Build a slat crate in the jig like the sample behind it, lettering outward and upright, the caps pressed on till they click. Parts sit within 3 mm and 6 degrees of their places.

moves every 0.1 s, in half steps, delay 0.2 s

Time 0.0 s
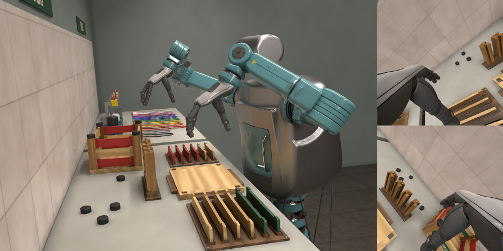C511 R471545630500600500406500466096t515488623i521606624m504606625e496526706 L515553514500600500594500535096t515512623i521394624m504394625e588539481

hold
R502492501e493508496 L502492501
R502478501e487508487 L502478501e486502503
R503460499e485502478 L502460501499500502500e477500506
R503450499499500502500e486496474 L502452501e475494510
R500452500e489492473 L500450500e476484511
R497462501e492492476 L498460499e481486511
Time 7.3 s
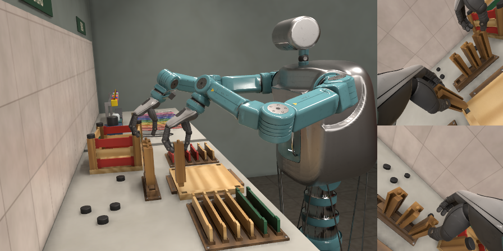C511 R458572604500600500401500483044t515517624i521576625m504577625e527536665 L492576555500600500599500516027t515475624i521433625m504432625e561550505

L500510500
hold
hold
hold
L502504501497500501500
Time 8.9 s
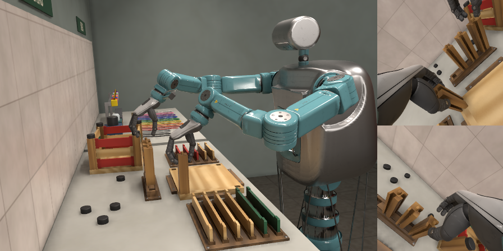C511 R458572604500600500401500483044t515517624i521577626m504577625e527537666 L493586555499600498599502516027t515475624i521433625m504432625e563554504

R500536500502502501500t500503500i500497500m500497500 L500500500t500497500i500502500m500501500
R499548502t500505500i500495500m500495500 L500498500t500501500i500499500m500499500
R500548500500500500500i500495500m500495500 L500494500t500501500i500499500m500498500
R500536500t500504500i500494500m500495500 L500478500t500502500i500498500m500498500
R500522500t500504500i500494500m500495500 L502456497t500499500i500501500m500501500
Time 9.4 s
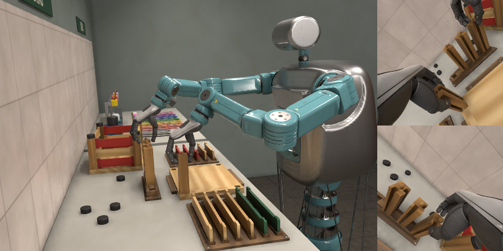C511 R458582604500600500401500484035t515522624i521572626m504572625e527541666 L493585555499600498599501516031t515477624i521431625m504431626e563554504

Rt500504500i500494500m500495500 L515436481500504500500t500502500i500498500m500498500
Rt500504500i500494500m500495500 L533430462500512500500t500508500i500492500m500491500
R500500500t500499500i500499500m500495500 L554440437501520498500t500507500i500491500e554470433
Rt500503499i500498499m500499499 L570458416501526498500e581478417
R500496500t500508498i500496498 L576468406501528498500t500502500e602484414
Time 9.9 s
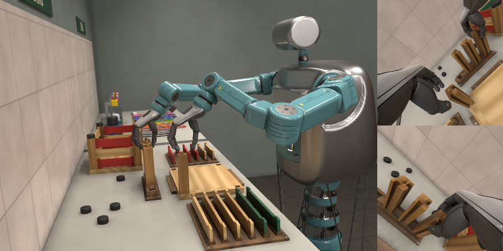C511 R458584605500600500401500484028t515523625i521566626m504566626e527543666 L501570545499600498600501506045t515483625i521423625m504423626e568548497

R500488500t501513497i500493498m500499499 L579474406502530497500
R500466500m500497499 L578476408502530497500
R503450502500504500500 L573480411501528498500
R513450509500526500500t501510498 L561486425501522498500
R525462517500548500500 L545492446501518498500
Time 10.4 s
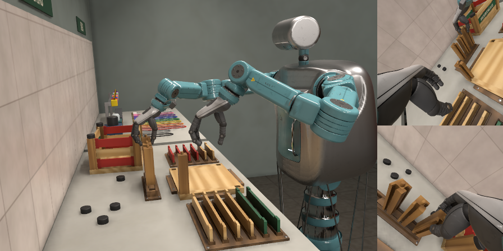C511 R458576605500600500401500487026t515525624i521566625m504567625e527540666 L521563521499600499598501480047t515484625i521422625m504421626e596543478

R533482522500564500500e500482493 L526500467501512498500
R537496527500570500500 L514504483
R540504526500576500500 L504504493
R540504526500578500500
R542506528501578498500e502480465
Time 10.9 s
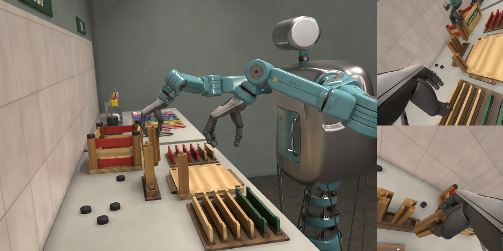C511 R466573611500600499408500540026t515525624i521566625m504567625e527537664 L526563515500600500596500473047t515484625i521422625m504421626e608541474

R542506528503578499500e505460470 L500500500
R539504528503578499500e507458468
R537504527501574498500e507466471
R532506524500564500500e508468481
R526506519500552500500e507470483
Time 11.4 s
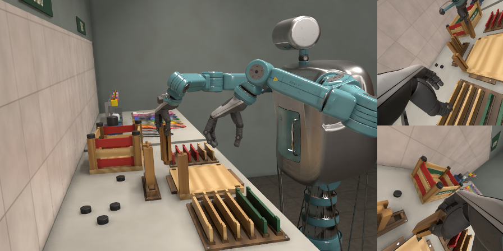C511 R478575618500600500461500592026t515525624i521566625m504567625e528530656 L526563515500600500596500473047t515484625i521422625m504421626e607541474

R520508513500536500500e503482485
R513512506500522500500e501496491
R505514503e499500494
R502514501e499500497
R500508500501500498500e502498497
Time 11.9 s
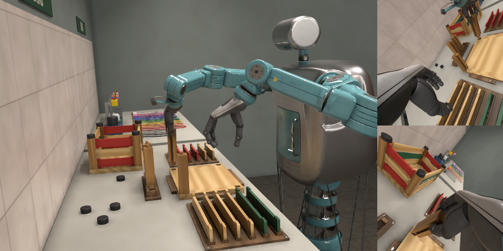C511 R481577621499600500484500599026t515525624i521566625m504567625e529526654 L526563515500600500596500473047t515484625i521422625m504421626e607541474

hold
R498500499500500500500
R500500500
hold
hold
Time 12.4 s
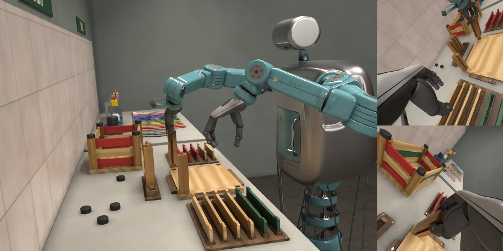C511 R481579621500600501484499599026t515525624i521566625m504567625e529525653 L526563515500600500596500473047t515484625i521422625m504421626e607541474

R498504499498500499500
R498508499499502497500
R498512499e503500492
R500516500e502498497
R499520502
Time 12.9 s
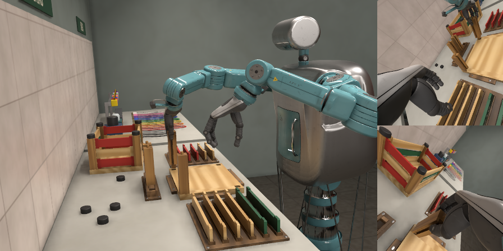C511 R481581621501600500485500599026t515525624i521566625m504567625e529526652 L526563515500600500596500473047t515484625i521422625m504421626e607541474

R500524500
R499522502
R502518501
hold
R500502500
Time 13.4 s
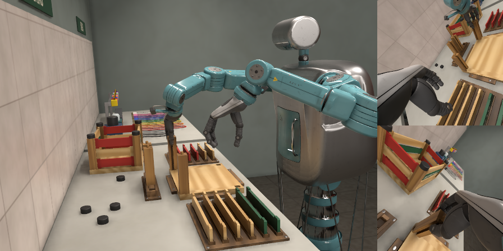C511 R481586621501600500485500599026t515525624i521566625m504567625e529528652 L526563515500600500596500473047t515484625i521422625m504421626e608541474

hold
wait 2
Rt501505499i500496499m500498499 L482494517500498500500t500497500i500502500m500502500
R499498502t499500500i500499500m500499500 L460490538500492500500t501492499i500504499m500503499
R499498502t500499500i500501500m500501500 L435496562500488500500t500497500i500501500m500501500
R499494502t500499500i500502500m500502500 L417502579500484500500t500501500m500501500e386512545
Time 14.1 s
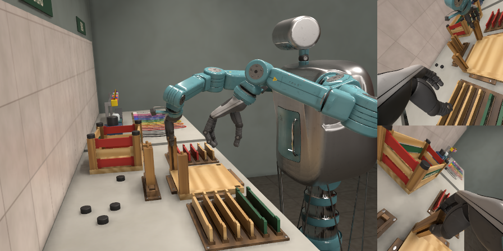C511 R481586621501600500485500599027t515524624i522566625m504567625e529528652 L522562519500600500597500476043t515482624i521424625m504423625e601542476

R500476500t500498500i500503500m500503500 L409506586500482500500e383506557
R502454501499498502500t500501500i500499500m500500499e502466504 L408508588500482500500
R505436511500488500500t500495500i500506500m500506500e504444519 L408512588499482502500
R509432523500474500500t500492500i500510500m500509500e505434547 L408512588499482502500
R513450538500456500500t500493500e504440582 L407512590501482503500
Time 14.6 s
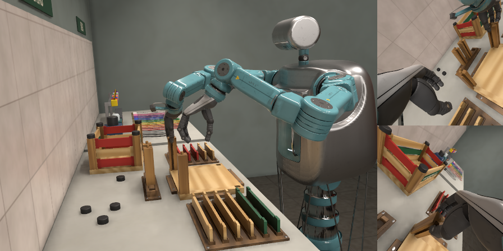C511 R482577622500600500481500598032t515522624i522569625m504570625e529522654 L499564541501600500600499491043t515482624i521423625m504424625e572544492

R519470551500440500500e514436605 L407512590501482503500
R525484560498428499500e522444620 L408514588499482502500
R529486565499420497500 L409514586499482502500
R530486568501418498500 L414514580501484503500
R530486568500418500500 L424516572501484503500
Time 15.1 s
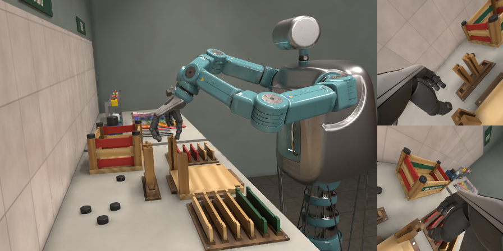C511 R486569633500600500438500578047t515516624i522578625m504578625e534507682 L478567562501600500600499506044t515482624i521423625m504424625e552541520

R529486565498418499500 L444516552499488502500
R528486566499416497500 L465512532499494502500
R528484566501416498500 L482512512
R528484566500418500500 L492514504501498503500
R526486565500422500500
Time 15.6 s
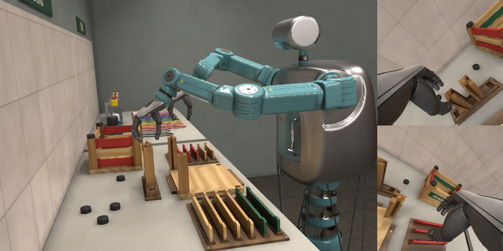C511 R494565651500600500401500514048t515516624i522578625m504578625e551513718 L463570576501600500599499516044t515482624i521423625m504424625e546538541

R524490561500428500500 L500504500
R517494550500440500500
R513498538501454498500
R509504523501470498500
R504508512501486498500
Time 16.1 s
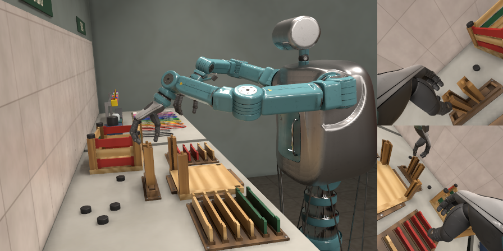C511 R500562666499600499412499453048t515516624i522578625m504578625e568524734 L462572577500600500599500517044t515482624i521423625m504424625e546539540

R502506504500494500500
hold
hold
hold
L500518500
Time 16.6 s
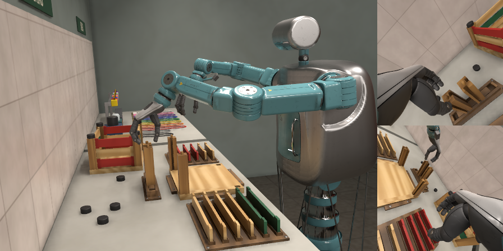C511 R501563668500600499418499443048t515516624i522578625m504578625e569526735 L462572576500600500599500517044t515482624i521423625m504424625e546539540

L500538500t500497500i500503500m500503500
L500548500t500495500i500505500m500505500
L499546497i500505500m500505500
L500536500t500496500i500505500m500505500
L500524500t500496500i500505500m500505500
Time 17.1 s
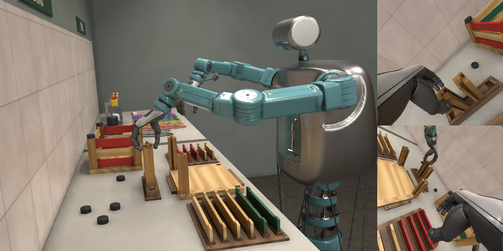C511 R501563668500600500417499444048t515516624i522578625m504578625e569526735 L462582576500600500599500517035t515478624i521428625m504429625e547544540

L500510500t500496500i500505500m500505500
Lt500496500i500505500m500505500
Lt500498500i500501500m500501500
Lt500494499i500503499m500501499
L500496500t501489497i500505498m500502498
L500488500t501489497i500506498m500503498
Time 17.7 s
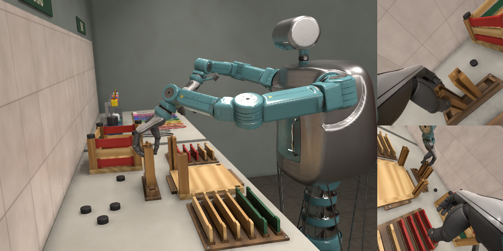C511 R501563668500600500417499444048t515516624i522578625m504578625e569526735 L462584576500600500599500517029t515477625i521432626m504433626e547546540

L500468500t501489497i499507498m500505498
L506448499500498500500m500505499e498468496
L532442495500482500500e500472478
R499500497t500502500i500498500m500498500 L565452488500462500500e505486463
R488496478500504500500t500505500i499497500m500499500 L591474481500446500500e508504459
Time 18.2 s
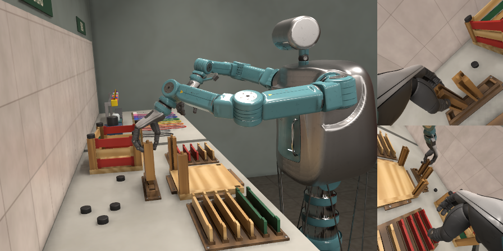C511 R501563668500600500417499444048t515516624i522578625m504578625e569526735 L465574576500600500598500521027t515475624i521432625m504433625e547541538

R474490452500508500500t500501500i500498500m500499500e458466470 L607490480501436498500e508502462
R459496420501512498500e432454448 L615504478501432498500e507484464
R449500399500516500500e418450424 L616506476499430497500e507460471
R444506389500518500500 L615504478499430497500e508424477
R442510388502518501500 L617504479499430497500e512400482
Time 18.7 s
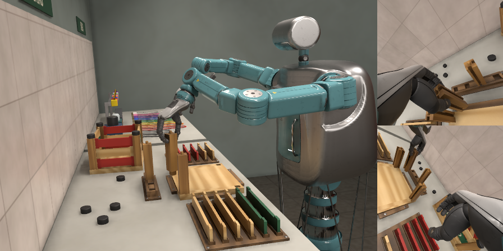C511 R493562653501600500413500451044t515517624i521576626m504577625e556517725 L492572571499600501572500570027t515475624i521432625m504433625e549538527

R442512385501518503500 L617504475499430497500e517396489
R442512385499520502500 L619504473499428497500e519414493
R442512385499520502500 L615502475499430497500e517434497
R442512388499518502500 L608502478499436497500e519444496
R447512398499516502500 L586506485499450497500e521436509
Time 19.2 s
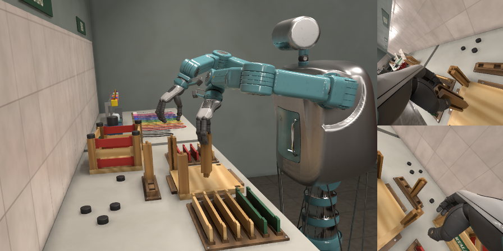C511 R477565623501600501406501466044t515517624i522576626m504577625e537510695 L522573565499600500518500598027t515475624i521432625m504433625e553516524

R454514410499514502500 L562512490501464496500t499489498e536394536
R455510415499514502500 L542512494499472497500e547376560
R455512415499514502500 L529512495500480500500e537412556
R457516419501512503500 L515516495501488498500e520458535
R469516439501510503500 L505516496e507486519
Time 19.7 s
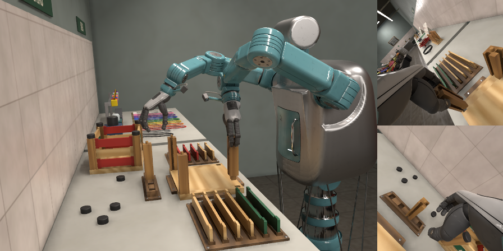C511 R466568601501600500402501478044t515517624i522576626m504577625e530514664 L537575562499600499487501599027t514475624i521433625m504433625e562492533

R482514466 L501514498e501496510
R492512487499502502500 Le498500506
R495512497
R498508499
hold
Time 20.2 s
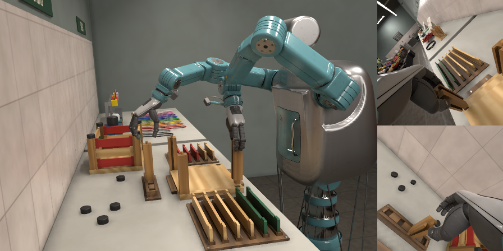C511 R460572590500600500401500484044t515517624i522576626m504577625e530520651 L539578561500600500484500599027t514475624i521433625m504433625e562490535

hold
hold
hold
L499504502501502498500
L498510506501502496500t502489498i500507499
L499514504499502497500
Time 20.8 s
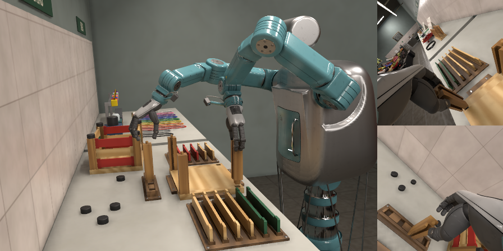C511 R460572590500600500401500484044t515517624i522576626m504577625e530520651 L539579561501600500484500599027t514475624i521433625m504433625e562491535

L499516502
L500520500
L500524500
L501526498e493506510
L501522498e497502512
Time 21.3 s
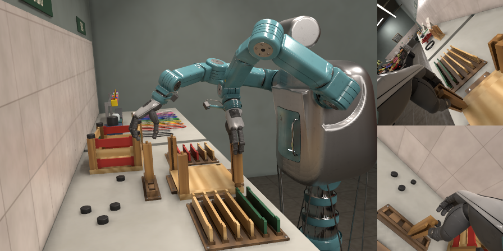C511 R460572590500600500401500484044t515517624i522576626m504577625e530520651 L538582562502600500485500599027t515475624i521433626m504433625e560493537

hold
hold
L501504498
hold
hold
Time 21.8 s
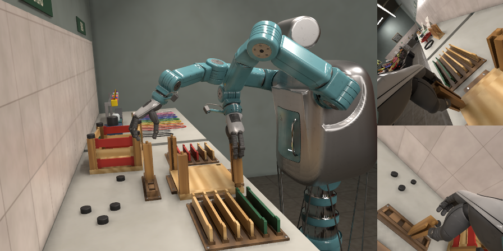C511 R460572590500600500401500484044t515517624i522576626m504577625e530520651 L538585562502600500485500599027t516475624i521433626m504433625e560493538

L501496498t499489497
L500488500
L500484500
L500488500
L500494500
hold
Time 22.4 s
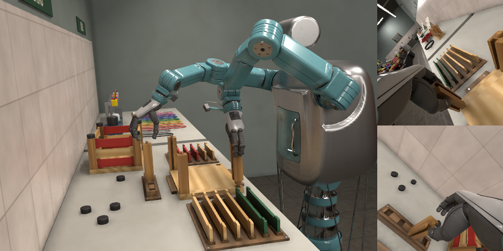C511 R460572590500600500401500484044t515517624i522576626m504577625e530520651 L539583562502600500485500599027t514475624i521433626m504433625e561492538

hold
hold
L503504502498500503500e508482527
L506508502496498507500e516470549
L504510501496498507500e513478542
R500500500 L500514500e502494526
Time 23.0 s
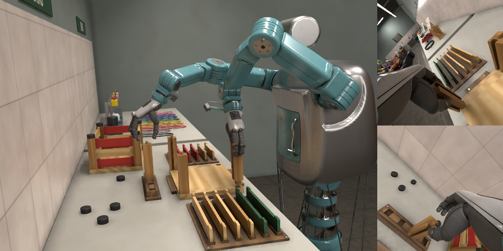C511 R460572590500600500401500484044t515517624i522576626m504577625e530520651 L539584562499600498484502599027t514475624i521433626m504433625e562489543

L498520499t501489498e497502519
L498524499e496504521
L501522498e497504519
L501516498e498502513
hold
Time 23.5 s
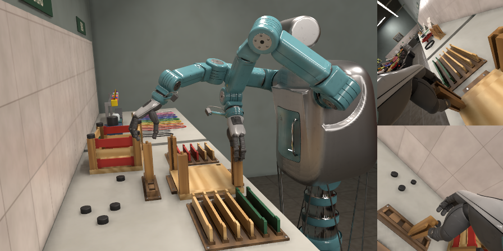C511 R460572590500600500401500484044t515517624i522576626m504577625e530520651 L539589562498600498484502599027t514475624i521433626m504433625e562489549

L500502500
hold
hold
R500518500 Lt501494499i500503499m500502499
R500538500t500502500i500497500m500498500 L500500500t501500500i500501500m500501500
R500548500t500505500i500495500m500495500 L500498500t500501500i500499500m500499500
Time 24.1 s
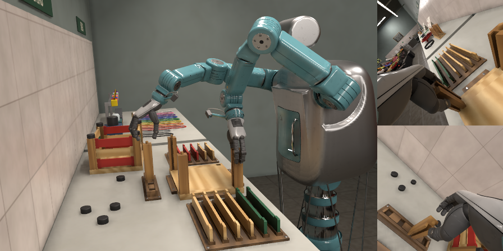C511 R460574590500600500401500484044t515517624i522576626m504577625e530520651 L539590562498600498484502599028t515476624i521433625m504433625e562489549

R500546500i500495500 L500494500t500502500i500498500m500498500
R500536500t500504500i500495500m500495500 L500478500t500502500i500498500m500497500e505494482
R500522500t500504500i500495500m500496500 L500456500t500502500i500497500m500497500e508492462
R501510498t500504500i500494500m500496500 L498424496500502500500t500506500i500492500m500493500e517486442
Rt500504500i500494500m500496500 L493406488500508500500t500496500i500504500m500504500e525482430
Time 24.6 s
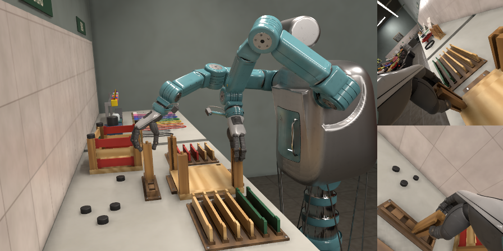C511 R460583590500600500401500484032t515522624i521569626m504570625e529525651 L539585562498600498484502599033t515478624i521430626m504430626e563488546

Rt500499500i500499500m500496500 L477428459498532499500t500493500e522496412
Rt500499500m500495500 L460468426496556499500t500493500i500507500m500506500e523508403
R498496499t500503499i499497499m500501500 L449512406496568499500t500494500i500505500m500506500
R500486500t501509499i499494499m500501500 L447538403496572499500t500498500i500502500m500501500e521546385
R500462500t501513498i499492498m500499499 L447552403496574499500t501496499i500504499m500502499e524584362
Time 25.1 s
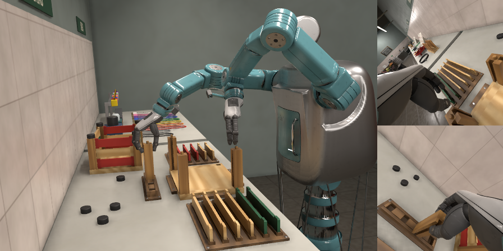C511 R460583590500600500401500484029t515523624i521566626m504567625e529525651 L530573546498600497525504597023t515473625i521435626m504435626e569487523

R503444502501496498500i500492498m500497499 L447554403496576502500t500498500i500501500m500501500e542608353
R523444513501470498500i500490498m500496499 L448556401496576502500t500498499i500503499m500502499e568618358
R546458528500440500500 L449554404497574505500t500495499i500504499m500503499e586620377
R558476539498422499500 L447554405497572505500t500499500i501500500m500501500e593614403
R565490540498416499500t501511497 L449552406497570505500i500498501
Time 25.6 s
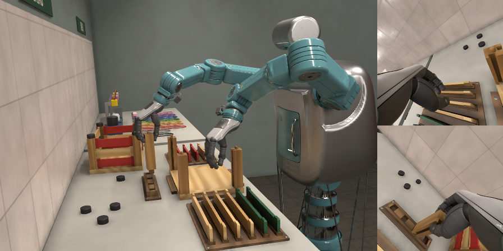C511 R466572593500600500410500457026t515525625i521565626m504566625e529519662 L516587521494600497579507560015t515468623i521439625m504437625e582514488

R567500537499412497500 L456548414497562505500t500502501e570564460
R566502539499412497500 L465540429498552503500i500499500
R566504539499412497500e506534559 L476532453498536503500
R566502539500412500500 L484524473499522504500
R567502540500412500500 L494520487501510503500
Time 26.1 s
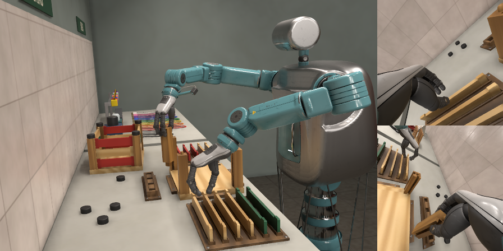C511 R482571602500600500459500409026t515525624i521565626m504566625e529525685 L507596504491600497597510521018t515470624i521437625m504437625e597528477

R567504540499412497500 L497516493502504501500
R566504539499412497500 L498510499
R566504539499412497500e496518495
R567504537501412498500e497510491
R567504537501410498500e498508489
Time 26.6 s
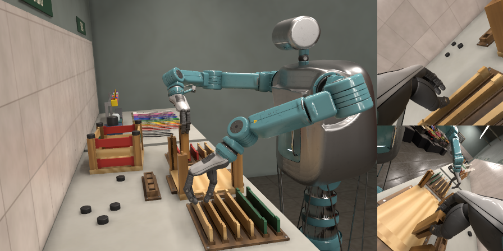C511 R499572612499600500536500407026t515525624i521565626m504566625e530532689 L506600502489599499598511516018t515470624i521437625m504437625e597530477

R567504537501410498500e497506486
R567504540501412498500e496506488
R568506538501412498500e496506488
R566508539501414498500e496506488
R561510535501420498500e498502492
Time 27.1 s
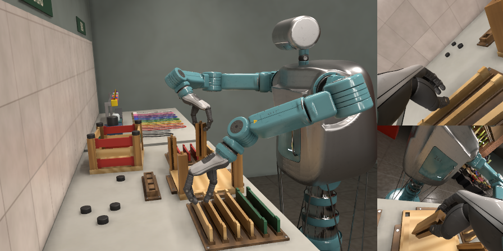C511 R517573622499600499592500461026t515525624i521565626m504566625e529534687 L506600502489599499598511516018t515470624i521437625m504437625e597530477

R554514531501428498500e499488494
R538516523501448498500e499478497
R523516513501470498500e502478501
R511516505501486498500e502490501
R505514503
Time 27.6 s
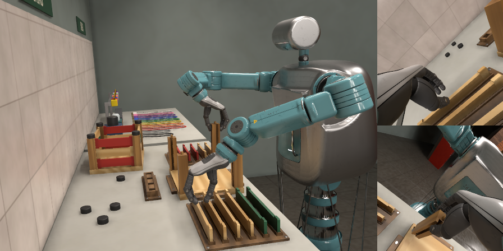C511 R528576629500600500599500514026t515525624i521565626m504566625e529531686 L506600502489599499598511516018t515470624i521437625m504437625e597530477

R502510501
hold
hold
hold
R500504500500504500500
R500510500501506498500
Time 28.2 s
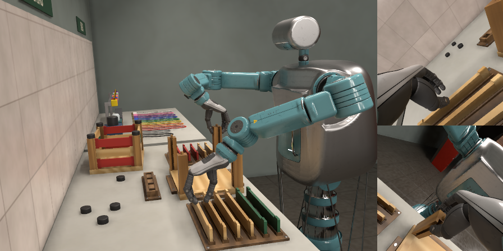C511 R529578629500600500599500516026t515525624i521565626m504566625e529531686 L506600502489599499598511516018t515470624i521437625m504437625e597530477

R500514500499506497500
R500516500
R500520500500500500500
R502524501
R500522500
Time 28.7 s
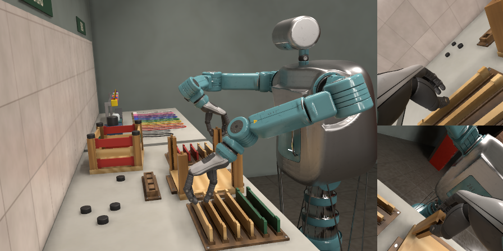C511 R529582629502600500599498513026t515525624i521565626m504566625e529534687 L506600502489599499598511516018t515470624i521437625m504437625e597530477

R500516500
hold
hold
R500500500
hold
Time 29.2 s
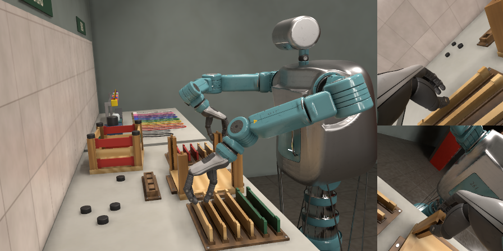C511 R529586629501600500599499513026t515525624i521565626m504566625e529535687 L506600502489599499598511516018t515470624i521437625m504437625e597530477

hold
Rt501506499i500495499m500499500 L500518500
Rt500501500i500499500m500499500 L500536500
R500498500t500499500i500501500m500501500 L500542500e492528502
R500494500t500498500i500502500m500502500 L500538500t500497500i500502500m500503500e492528502
R500476500t500498500i500502500m500503500 L501530498t500495500i500505500m500505500e494518501
R500454500500502500500t500498500i500503500m500503500 L500518500t500495500m500505500
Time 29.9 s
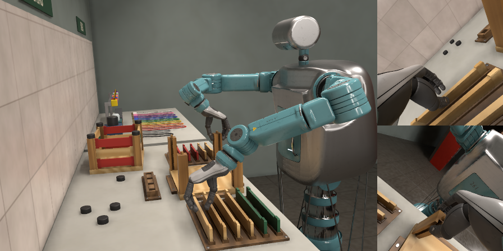C511 R529585629501600500599499513030t515522624i522566626m504567625e529535687 L506607502490599499598510516017t515469624i521437625m504437625e596534478

R499438502500514500500t500493500i500511499m500508500e505466511 Lt500495500i500505500m500505500
R497438505501530498500t500505500i500496499m500496500e508464520 Lt500495500i500505500m500505500
R490460508501548498500 Lt500495500i500505500m500505500
R487484508499562497500i500493500m500494500 Lt500500499m500500499
R486498510499574497500t500506500i500496500m500495500 L499496502t500495498i499502499m500502499
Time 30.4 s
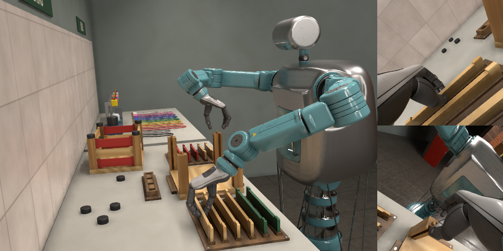C511 R528572630502600500600498492029t515523625i522567626m504568626e531529691 L506610502489599499598511516005t515464625i521444626m504444626e595535478

R487500513498582499500t500501500m500499500e534498575 L500488500t501490497i499504498m500503498
R487500513498584499500t501505499i499496499m500497499 L500464500t501487496i499506497
R487500513498584499500t500502500i500499500m500499500 L502440501
R485502512497584498500t500503499i500498499m500498499 L506416513i500507497m501504498
R484502513497584498500t500505499i500497499m500498499e553494569 L512400529
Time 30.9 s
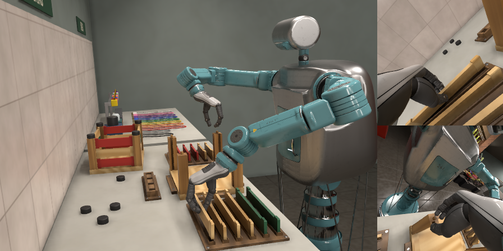C511 R524572633502600497563496423018t515530624i521562625m504564625e540529709 L506601502489599499598511516003t515462624i521444625m504444625e597533477

R478506519498582499500t500501500i500501500m500499500 L520398547498500499500
R469512525497582501500t500499501m500501501 L524406561499500497500
R453524538497582501500 L516416580
R438534550497582501500 L504426599e452454526
R427542560497582501500 L487444611499500497500e430446537
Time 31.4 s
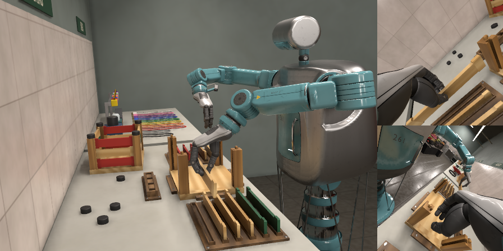C511 R517575639500600494501494400018t515530624i521563625m504563625e553529725 L510578515490599498598510516003t515463624i521444625m505444625e599525477

R420544562497582501500 L473460617e411448554
R418546563497584501500 L464474620e403458568
R418546563499584502500 L458482621501500498500e402466579
R419546564501584503500 L456490622e409470586
R420546562501582503500 L451494618501500498500
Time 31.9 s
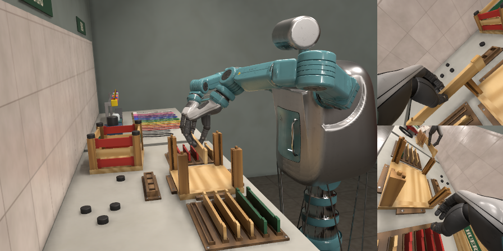C511 R494587657494600494427492432018t515530625i521563625m504564626e561532731 L503567549492600498598508516003t515463624i521444625m505444625e576513493

R428542555499574504500 L448496619501500498500
R441536545499562504500 L451498618
R459530533501544503500 L456500610e444500600
R472524520502528501500 L462504594e458498592
R486520510502514501500 L472504568
